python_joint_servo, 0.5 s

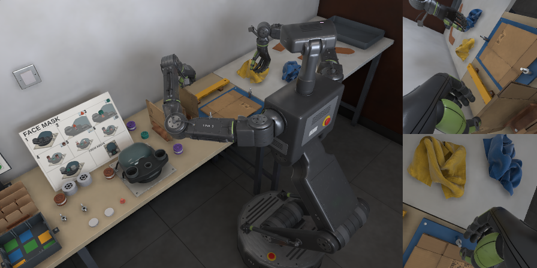R joints 97 54 -86 94 95 -98 141, 500 -257 171, 11 61 -79, -14 -77 -62, 16, tips 15 31 125, 21 62 126, 4 62 125, -12 63 122, -28 65 109. L joints 84 40 -58 82 98 -79 -59, 572 157 240, 38 0 -93, 4 100 2, 28, tips 15 -25 124, 21 -68 126, 4 -68 125, -13 -69 122, -27 -71 109. Torso joints 362. Base. Camera -506 902 1128, 58 -44 -69, -65 -76 -7
right.servo_j([1.684, 0.936, -1.504, 1.633, 1.660, -1.710, 2.459])
right.gripper.move(0.016)
right.move_thumb(0.015, 0.031, 0.125)
right.move_index(0.021, 0.062, 0.126)
right.move_middle(0.004, 0.062, 0.125)
right.move_ring(-0.012, 0.063, 0.122)
right.move_little(-0.028, 0.065, 0.109)
left.servo_j([1.457, 0.693, -1.013, 1.427, 1.707, -1.376, -1.035])
left.gripper.move(0.028)
left.move_thumb(0.015, -0.025, 0.124)
left.move_index(0.021, -0.068, 0.126)
left.move_middle(0.004, -0.068, 0.125)
left.move_ring(-0.013, -0.069, 0.122)
left.move_little(-0.027, -0.071, 0.109)
torso.move(0.362)
base.move(0.000, 0.000, 0.000)

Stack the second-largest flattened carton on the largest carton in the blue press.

right.move_thumb(0.015, 0.031, 0.124)
right.move_index(0.021, 0.062, 0.125)
right.move_middle(0.004, 0.062, 0.126)
left.servo_j([1.464, 0.690, -1.010, 1.400, 1.704, -1.374, -1.015])
left.move_thumb(0.015, -0.026, 0.124)
left.move_index(0.021, -0.067, 0.126)
left.move_little(-0.027, -0.070, 0.109)
